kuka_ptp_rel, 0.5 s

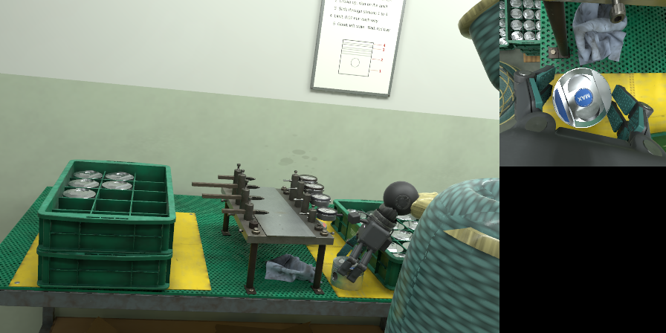R joints 129 109 55 133 84 72 -2, 506 -488 811, 41 22 -89, 48 -88 0, 95. Torso joints 498. Camera -37 742 1368, 57 -79 -23, -79 -60 11

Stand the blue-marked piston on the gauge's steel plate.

PTP_REL {A1 -0.03, A2 0.01, A3 -0.05, A4 -0.08, A5 0.08, A6 0.01, A7 -0.08}
GRIP(77.8)
